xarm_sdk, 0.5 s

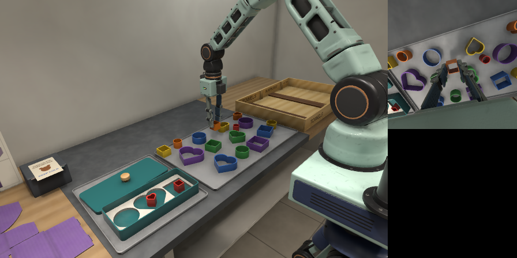R 558 -78 85, 0 0 -100, -2 -100 0, 31. Base. Camera -110 632 535, 67 -60 -44, -68 -73 -6
arm.set_servo_cartesian([558.3, -77.9, 85.2, 179.9, 0.2, -1.0])
arm.set_gripper_position(190)
base.move(0.0, 0.0, 0.0)

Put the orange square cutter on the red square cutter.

arm.set_servo_cartesian([504.5, 40.8, 108.3, 179.9, 0.5, -1.1])
arm.set_gripper_position(131)
